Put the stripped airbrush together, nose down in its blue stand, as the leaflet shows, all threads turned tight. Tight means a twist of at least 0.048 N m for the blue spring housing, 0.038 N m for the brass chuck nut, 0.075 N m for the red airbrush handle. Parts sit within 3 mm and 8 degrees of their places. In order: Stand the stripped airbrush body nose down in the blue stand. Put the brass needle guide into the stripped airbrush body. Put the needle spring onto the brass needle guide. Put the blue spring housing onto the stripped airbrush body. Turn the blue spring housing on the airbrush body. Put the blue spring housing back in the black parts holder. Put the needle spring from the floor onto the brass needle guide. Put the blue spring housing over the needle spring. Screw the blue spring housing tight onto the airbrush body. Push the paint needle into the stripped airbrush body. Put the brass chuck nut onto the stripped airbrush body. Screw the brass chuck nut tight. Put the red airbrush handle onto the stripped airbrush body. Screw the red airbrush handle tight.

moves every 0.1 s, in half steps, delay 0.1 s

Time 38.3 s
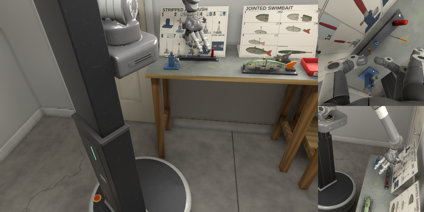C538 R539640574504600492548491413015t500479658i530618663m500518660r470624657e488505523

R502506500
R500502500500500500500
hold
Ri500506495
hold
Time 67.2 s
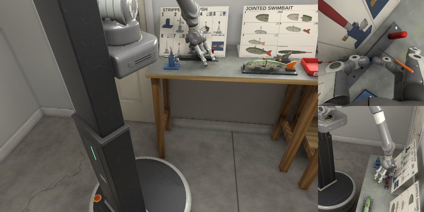C538 R549654572521598507546496411006t500483658i530610669m500513660r470606671e489510525

R496466497500482500500
R491452495500464500500t500502499i500499500r500501499
R485442490498446500500i500497502m500496498r500499500
R482432487498426500500t500503498i500495504m500495497r500497502
R478426486500412500500i500492505m500494497r500494503
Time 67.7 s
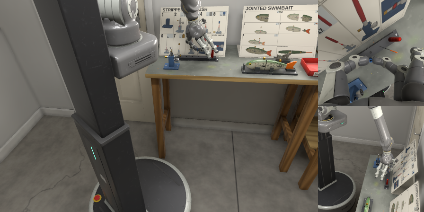C538 R546642570518597513574495433006t500483658i530611667m500513660r470605671e492498518

R478422488500404502500t500504498i500494503r500494504
R478422486500402502500i500498501m500493497r500493504
R478424486500404502500i500496502
R478424488500408502500t500504498i500493503r500496502
R477426490500408502500i500494503e553478421
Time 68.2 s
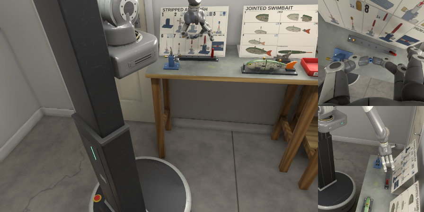C538 R539621567502597523598494517005t500484657i530603672m500512660r470597676e508480495

R479426491500408502500i500495502e547486430
R481428491500410502500i500495502r500499500
R479430491498410502500
R477432490498410502500
R477432492499410504500
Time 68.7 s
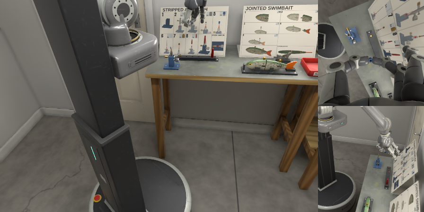C538 R533601564486598516549493587005t500484657i530595676m500512660r470595676e517475478

R475446492499406504500
R475464492498404502500
R473492492498404502500
R471516491498404502500
R473534492498404502500
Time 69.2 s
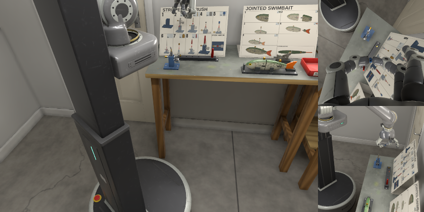C538 R526591561478597499461492592005t500484657i530595676m500512660r470595676e520477477

R473540492498404502500
R471540491500406500500e507532531
R471536491500410500500e504526527
R473536490500410500500
R473538490500406500500
